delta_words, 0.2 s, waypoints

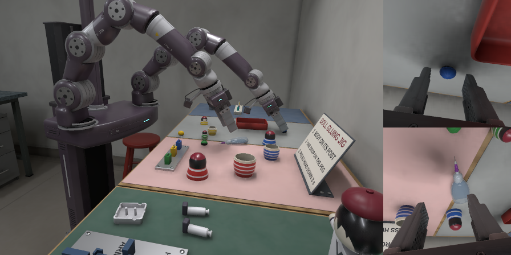R 128 243 810, 47 88 9, -21 1 98, 57. L 373 294 974, 57 81 -14, 23 0 97, 46. Base. Camera 324, 0 30 95, 100 -1 0

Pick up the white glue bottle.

R right 7 down 14 away 20 ccw 2 L right 4 down 7 tipaway 0 B500500500
